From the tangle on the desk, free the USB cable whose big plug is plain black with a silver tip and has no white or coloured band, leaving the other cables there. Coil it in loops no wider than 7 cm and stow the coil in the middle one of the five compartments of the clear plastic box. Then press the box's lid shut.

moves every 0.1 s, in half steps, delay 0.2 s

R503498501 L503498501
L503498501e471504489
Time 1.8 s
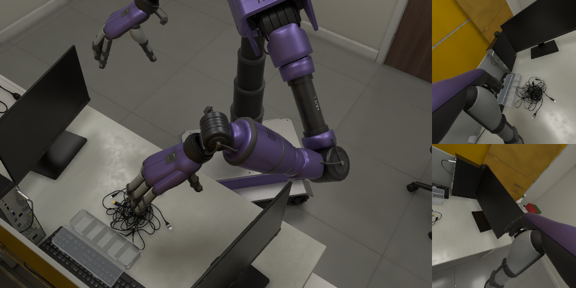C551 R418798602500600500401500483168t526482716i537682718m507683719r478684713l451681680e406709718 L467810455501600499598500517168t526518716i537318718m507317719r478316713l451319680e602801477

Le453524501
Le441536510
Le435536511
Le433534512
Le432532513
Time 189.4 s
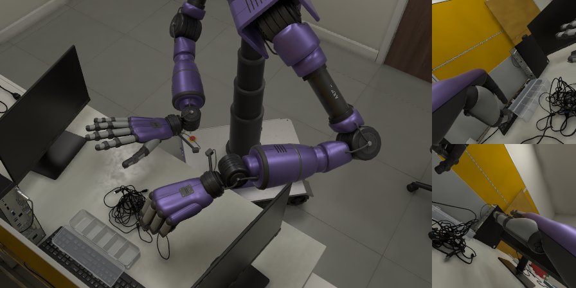C551 R412861523429560463447420471083t620656650i559756663m510775671r460759663l414715646e476817680 L455837439457588481581547536009t526444718i527393720m511424630r483430616l463432604e632800499

Rt483519486i491496504m498495506r508496505l512504498
Rt487512492r506497503l512500502
Rt488507497r503499502l508498504 Li501500500m499500500
Rt494502501i500498503m500497503
Rt497492512i502491510m500461530r501482517l501495505
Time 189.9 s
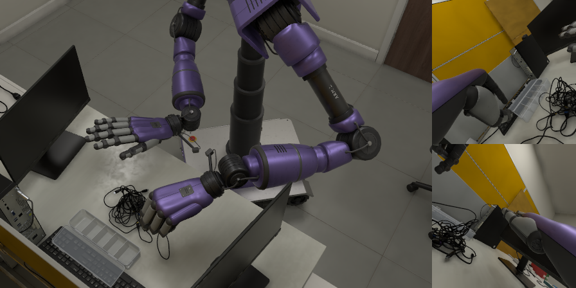C551 R412861523429560463447420471053t599681631i547750669m508769678r469754670l430716648e476817680 L455837439457588481581547536009t526444718i528393720m510423630r483430616l463432604e632800499

Rt492479523i503469528m500362537r505407543l505458529
Rt478468528i504459532m501312470r511331502l520383522
Rt463469521i502456529m502355403r512339418l529358463 Li500499500m499500500
Rt470481511m501442407r509411398l522403421
Rt484493499r503483438l512470428
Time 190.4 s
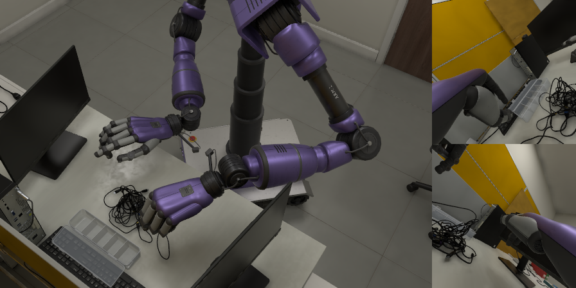C551 R412862523430561464446421471000t574650662i551708705m509574660r480580672l448595669e476817680 L455837439457588481581547536009t526444718i529393720m510423630r483430616l463432604e632800499

Rt496495500i500495503m500500488r500500486l505500470 Li500499500m499501500
Rt500494502m500502492r500502491l502501491 Li501499500m498501499
R499498503503496498500t500494503r499503492 L505500509505496502500
R498496505508486493500t499497501r500500496 L509504525514488504500i501498501
R498494508512478489500t499499500r500501499 L513508539519482505500i501498501m498500499
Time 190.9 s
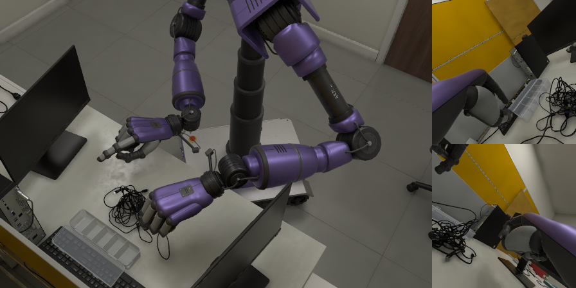C551 R412862523430561463447421470000t558638665i551693713m509570612r483565604l462565596e476817680 L455837439457588482580547537008t526444718i530394719m508423631r483430616l463432604e632801500

R497492511515472485500r500501499 L514510549522476506500i501498500
R499492510515468485500 L516510553523474508500i501499500
R496492509515468485500e419468557 L517512555525474509500i501498500m499501500
R496492509515468485500e416456547 L517512555524476507500m498501500
R497492506516468484500e415446541 L514514554526476506500i501498500e448552579
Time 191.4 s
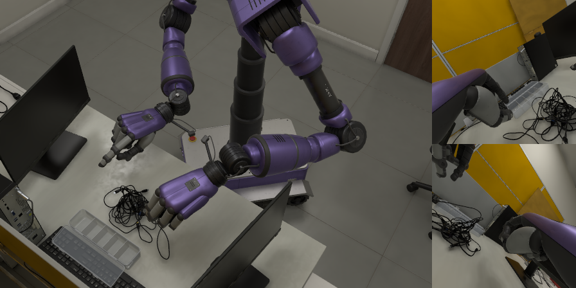C551 R412862525449575458449435444000t557637665i551693713m509570612r483566603l462565596e460814696 L459840454453588491564541565009t526444718i533394719m506423631r483430616l463432604e627818527

R498492508515468482500e415436532 L514514554526476506500e458538560
R497490506515468482500e411424522 L516514553526476506500i501498501m498500499e469528547
R497492506515468482500e417418515 L516516553526476506500i501498501e472522541
R497494506517470481500e425416505 L514520549526476506500i501498500m498501499e470522537
R497492506515472482500e436416499 L507526544526478506500i501499500m498501499e466520528
